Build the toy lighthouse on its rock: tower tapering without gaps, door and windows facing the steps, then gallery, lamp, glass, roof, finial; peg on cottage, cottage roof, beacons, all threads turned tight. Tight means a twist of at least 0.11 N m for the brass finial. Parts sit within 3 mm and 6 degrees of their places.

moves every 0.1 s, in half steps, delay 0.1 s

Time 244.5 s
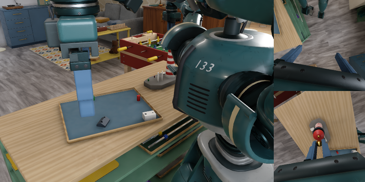C527 R548584594500600500552500414017e562544521 L479547336499600500520500402110e536506289

R513502508
R506510503
R502516500
R500514500
hold
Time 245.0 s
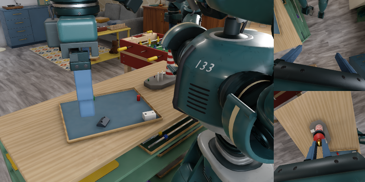C527 R550586595500600500552500414017e560545522 L479547336499600500520500402110e536506289

hold
R500498500
hold
hold
R498506500
R496510500
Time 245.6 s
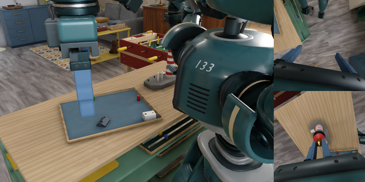C527 R550587595500600500552500414017e561546522 L479547336499600500520500402110e536506289

R498512500
R500510500
hold
R500502500
hold
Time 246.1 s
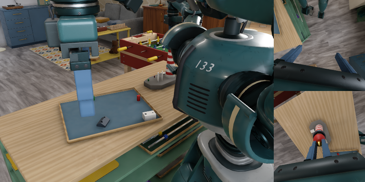C527 R550589595500600500552500414017e562547522 L479547336499600500520500402110e536506289

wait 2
R500504500
R500506500
R500506500
R498506500500506500500
R498506500500546500500
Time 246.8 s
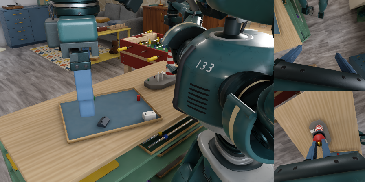C527 R550590595500600501551500414017e562548522 L479547336499600500520500402110e536506289

R498506500500588500500
R498506500500610500500
R500506500500616500500
R500506500500616500500
R498506500500616500500
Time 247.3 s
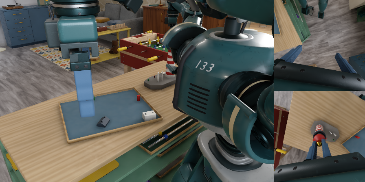C527 R550590595500600501472501404017e562548522 L479547336499600500520500402110e536506289

R498506500500618500500e500496498
R498506498500610500500
R498506498500570498500
R498504498498528500500
R498504498498506500500
